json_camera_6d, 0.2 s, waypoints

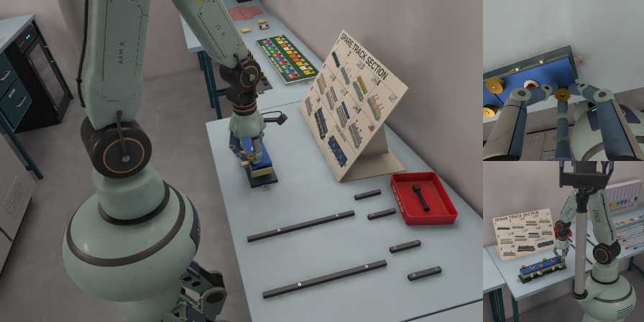R 29 -14 939, 13 76 64, -57 58 -58, 21, tips 0 -18 146, 14 10 146, -18 9 147. Base. Camera 677, -13 -76 -63
{"arm": {"position": [0.029, -0.014, 0.939], "rotation": [0.812, 0.287, -0.508, -0.569, 0.582, -0.581], "gripper": 0.021, "thumb": [0.000, -0.018, 0.146], "index": [0.014, 0.010, 0.146], "middle": [-0.018, 0.009, 0.147]}, "base": [0.000, 0.000, 0.000]}

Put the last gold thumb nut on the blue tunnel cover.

{"arm": {"position": [0.028, -0.013, 0.940], "rotation": [0.977, 0.016, -0.213, -0.173, 0.648, -0.742], "gripper": 0.026, "thumb": [0.000, -0.023, 0.146], "index": [0.016, 0.010, 0.146], "middle": [-0.020, 0.011, 0.147]}, "base": [0.000, 0.000, 0.000]}
